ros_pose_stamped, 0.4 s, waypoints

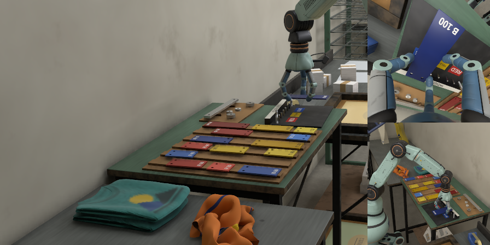R 397 -265 61, -1 2 -100, -4 100 2, 63, tips 0 -42 147, 33 21 146, -33 21 146. Base. Camera -177 1688 559, 45 -85 -27, -89 -45 -7
pose: {position: {x: 0.3974, y: -0.2654, z: 0.0613}, orientation: {x: 0.022, y: -1.000, z: -0.009, w: 0.002}}
gripper: {position: 0.0633}
thumb: {thumb_x: 0.0000, thumb_y: -0.0416, thumb_z: 0.1466}
index: {index_x: 0.0327, index_y: 0.0205, index_z: 0.1456}
middle: {middle_x: -0.0327, middle_y: 0.0209, middle_z: 0.1460}
base: {forward: 0.0000, left: 0.0000, turn_left: 0.000}

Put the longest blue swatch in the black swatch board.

pose: {position: {x: 0.3977, y: -0.2693, z: 0.0492}, orientation: {x: 0.035, y: -0.999, z: -0.005, w: 0.001}}
gripper: {position: 0.0489}
thumb: {thumb_x: 0.0000, thumb_y: -0.0354, thumb_z: 0.1456}
index: {index_x: 0.0300, index_y: 0.0171, index_z: 0.1449}
middle: {middle_x: -0.0300, middle_y: 0.0174, middle_z: 0.1453}
base: {forward: -0.0001, left: -0.0002, turn_left: 0.000}
